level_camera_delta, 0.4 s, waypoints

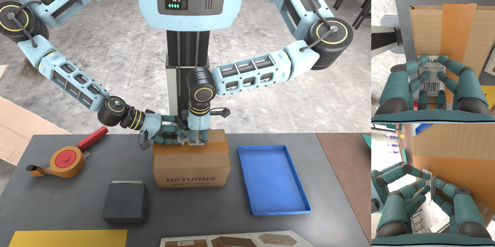R -20 559 385, 83 56 3, -56 83 -2, 13, tips 18 -21 130, 19 8 131, -19 6 131, -19 -23 132. L 43 564 387, 1 100 0, 4 0 -100, 16, tips 19 16 131, 19 -16 131, -19 -15 131, -19 16 131. Base. Camera 739, 1 79 61, 100 -1 0

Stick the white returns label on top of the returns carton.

R500500499500500500499t500500500i500499500m499500500r500499500 L501508499500500499499t499500500i500500500m500498502r500501501 B500500500
